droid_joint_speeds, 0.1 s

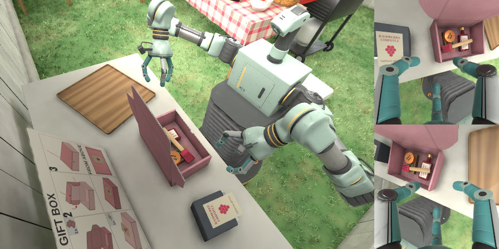R joints 105 54 -65 110 -111 115 -45, 464 -214 995, 30 36 -88, -29 -85 -44, 75, tips 0 -46 147, 39 23 147, -39 23 147. L joints 104 49 -63 107 -113 115 -45, 476 184 995, 28 -38 -88, 24 -86 45, 76, tips 0 46 146, 40 -23 146, -40 -23 146. Torso joints 150. Base. Camera 803 284 1534, -43 -40 -81, -77 64 10

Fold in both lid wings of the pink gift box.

[0.00, 0.05, 0.02, 0.02, 0.02, 0.00, -0.01, 0.47, 0.000, 0.000, 0.000, 0.000, 0.000, 0.000, 0.000, 0.000, 0.000, 0.02, -0.02, 0.00, 0.03, -0.01, 0.01, 0.04, 0.47, 0.000, 0.000, 0.000, 0.000, 0.000, 0.000, 0.000, 0.000, 0.000, 0.000, 0.008, 0.123, -0.22]
